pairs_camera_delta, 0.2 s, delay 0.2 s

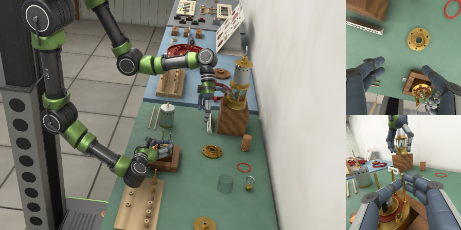R -18 115 1570, 73 -31 61, 68 43 -59, 0, tips 0 -9 145, 12 8 146, -12 8 147. L 136 -10 1670, -8 84 54, 10 54 -83, 74, tips 0 46 145, 12 -45 147, -12 -45 146. Base. Camera 1901, 8 -84 -54

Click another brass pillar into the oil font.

R: position x=+0 y=-3 z=-2 rotation rx=+0.0 ry=+0.1 rz=+0.0 grip=+1 thumb thumb_x=+0 thumb_y=-1 thumb_z=+0 index index_x=+0 index_y=+1 index_z=+0 middle middle_x=+0 middle_y=+1 middle_z=+0 | L: position x=-1 y=+0 z=+0 grip=+1 thumb thumb_x=+0 thumb_y=+0 thumb_z=+0 index index_x=+0 index_y=+0 index_z=+0 middle middle_x=+0 middle_y=+0 middle_z=+0 | base forward=+0 left=+0 turn_left=+0.0
